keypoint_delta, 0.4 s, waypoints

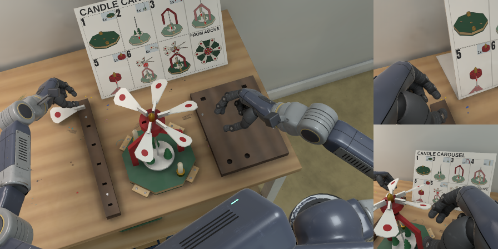R 84 1041 524, -67 74 -12, -32 -14 94, 29, tips 15 25 124, 24 69 125, 6 69 125, -10 40 66, -21 39 59. L -333 1215 678, 54 83 16, 28 0 -96, 8, tips 15 -30 124, 16 -63 125, 6 -43 74, -10 -40 66, -21 -39 60. Base. Camera 1307, -1 90 44, 100 1 0

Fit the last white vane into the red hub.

R500500500502501496499500504t500500500i500500500m500500500r500500500l500500499 L499573508500500500495500508t500499500i500500500m500500499r500500499l500500500 B500500500
